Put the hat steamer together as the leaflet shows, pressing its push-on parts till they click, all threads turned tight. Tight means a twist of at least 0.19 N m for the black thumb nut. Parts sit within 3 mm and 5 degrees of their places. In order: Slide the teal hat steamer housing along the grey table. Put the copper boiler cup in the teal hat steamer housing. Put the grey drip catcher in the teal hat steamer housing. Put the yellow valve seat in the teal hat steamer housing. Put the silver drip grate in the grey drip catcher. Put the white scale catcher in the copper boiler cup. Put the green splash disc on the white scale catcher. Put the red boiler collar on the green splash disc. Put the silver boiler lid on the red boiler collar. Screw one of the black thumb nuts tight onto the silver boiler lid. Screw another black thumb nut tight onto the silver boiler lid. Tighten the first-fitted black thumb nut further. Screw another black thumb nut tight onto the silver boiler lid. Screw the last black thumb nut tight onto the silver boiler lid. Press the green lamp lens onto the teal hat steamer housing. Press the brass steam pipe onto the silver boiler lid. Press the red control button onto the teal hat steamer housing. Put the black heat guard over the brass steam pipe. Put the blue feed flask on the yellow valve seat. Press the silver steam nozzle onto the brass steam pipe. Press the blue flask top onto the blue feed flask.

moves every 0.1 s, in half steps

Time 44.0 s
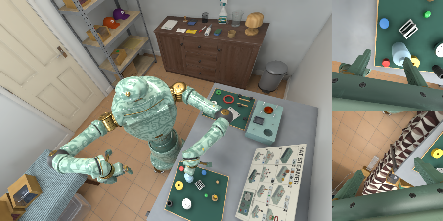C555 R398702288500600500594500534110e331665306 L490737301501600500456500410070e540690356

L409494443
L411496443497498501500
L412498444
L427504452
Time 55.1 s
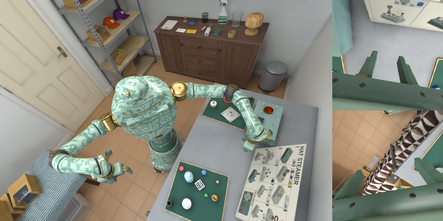C555 R398702288500600500594500534110e331665306 L573745330501600500440500420043e561697401

L407504446501514503500
L407504446501514503497
L407504446499512502500e486502443
L407504446497512501497e483500440
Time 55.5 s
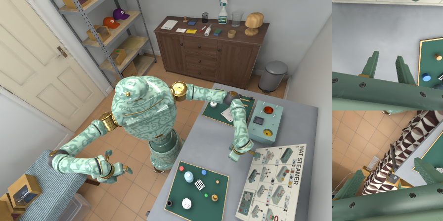C555 R398702288500600500594500534110e331665306 L552746317500600500432500427037e559698389

L408504444500514500500
L408504444500514500497
L407504446499512502500
L407504446497512501500
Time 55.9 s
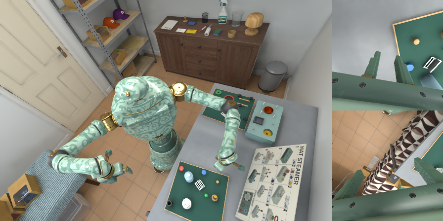C555 R398702288500600500594500534110e331665306 L532747305500600500425500434031e552699374

L407504446498514499500
L407504446500514500494
L408504444499512502500
L411506448497512501500
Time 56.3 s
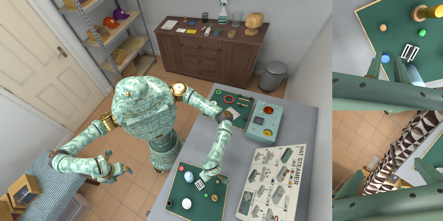C555 R398702288500600500594500534110e331665306 L512748292500600500419500441025e541700358

L424512457498512499500
L444518467500508500500
L469530481499504502500
L488536493
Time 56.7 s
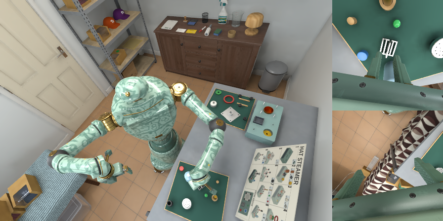C555 R398702288500600500594500534110e331665306 L499753285500600500415500447025e531703349

L498524499
L499508502498500499500
L499500502
hold
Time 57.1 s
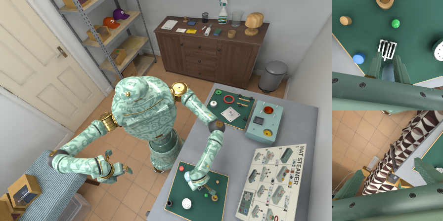C555 R398702288500600500594500534110e331665306 L499756285500600499415499447025e531705349

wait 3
L501498503
hold
hold
L500500500
hold
